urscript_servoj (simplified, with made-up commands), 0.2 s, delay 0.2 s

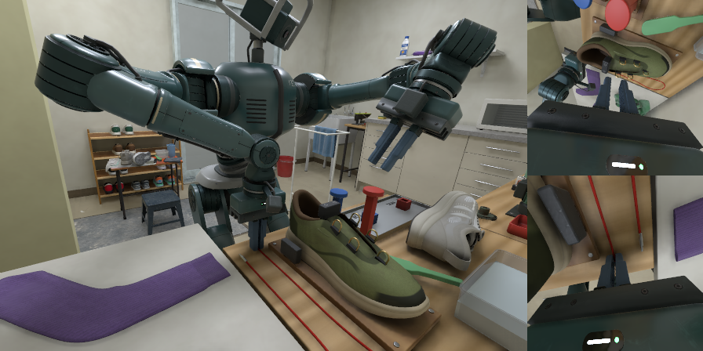R joints 100 48 -122 130 -101 67 84, 328 -180 812, 0 0 -100, -4 -100 0, 5. L joints 101 12 -89 65 -57 86 148, 494 -37 1026, -23 -39 -89, 97 0 -25, 16. Torso joints 337. Base. Camera 722 -453 1129, -77 55 -31, 57 82 5
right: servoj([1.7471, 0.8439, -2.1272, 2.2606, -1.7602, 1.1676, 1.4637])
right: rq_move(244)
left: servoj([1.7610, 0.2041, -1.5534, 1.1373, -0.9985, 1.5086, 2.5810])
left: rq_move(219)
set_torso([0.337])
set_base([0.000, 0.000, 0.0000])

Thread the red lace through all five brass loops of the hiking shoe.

right: servoj([1.8422, 0.8743, -2.1142, 2.2934, -1.6648, 1.2035, 1.4305])
right: rq_move(255)
left: servoj([1.7632, 0.2036, -1.5524, 1.1361, -0.9973, 1.5107, 2.5813])
set_torso([0.336])
